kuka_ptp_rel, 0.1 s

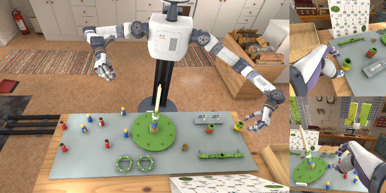R joints 41 80 -27 121 81 -39 48, 540 -265 314, 29 60 -74, 94 -3 35, 36, tips 15 21 125, 23 72 126, 6 73 126, -10 40 66, -21 39 60. L joints 12 63 4 66 105 -67 -11, 528 546 89, 7 -63 -77, -99 -11 0, 51, tips 15 -14 124, 24 -80 126, 6 -80 125, -10 -40 66, -22 -39 59. Torso joints 686. Base. Camera 1194 5 891, -68 -9 -72, -18 98 4

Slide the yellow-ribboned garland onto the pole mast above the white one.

L: PTP_REL {A1 -0.73, A2 -0.39, A3 0.11, A4 0.86, A5 -0.27, A6 0.74, A7 0.36}
L: GRIP(51.7)
